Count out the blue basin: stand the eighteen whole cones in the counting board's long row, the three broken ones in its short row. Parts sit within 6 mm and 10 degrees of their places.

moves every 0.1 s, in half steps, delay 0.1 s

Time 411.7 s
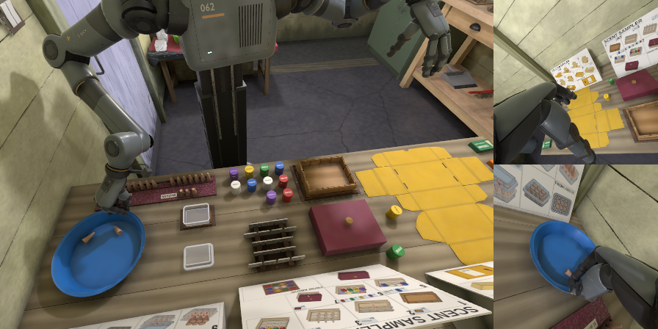C551 R405664330501600502438502421000t516539624i524550625m506544571r487541562e369584416 L613582400500600500449500586096t517513622i529394623m506393625r482393621e594583494

Rt500490500i501514500m500500504r500499504
hold
hold
hold
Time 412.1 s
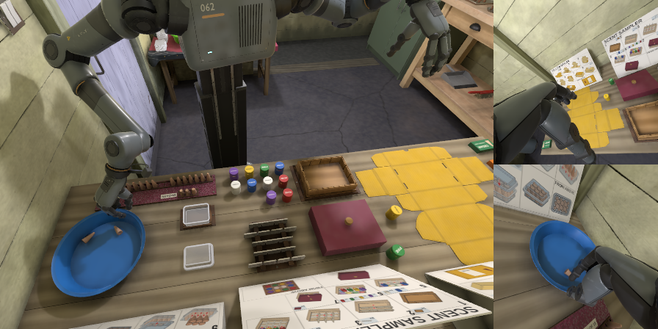C551 R405664330501600502438502421005t516531624i525561626m506544574r487540566e369584416 L613582400500600500449500586096t517513622i529394623m506393625r482393621e594583494

hold
hold
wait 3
R496486495500504500500
R490476485500512500500
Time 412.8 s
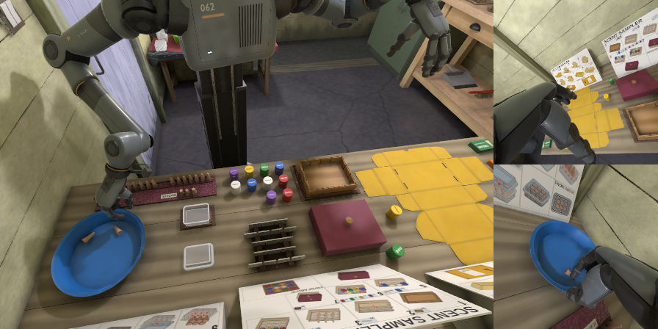C551 R405664330501600502438502421008t516529624i525564625m506544575r487540566e369584416 L613582400500600500449500586096t517513622i529394623m506393625r482393621e594583494

R476488460500528500500
R467508440500542500500
R475536450500534500500
R487554473501518502500e524536472
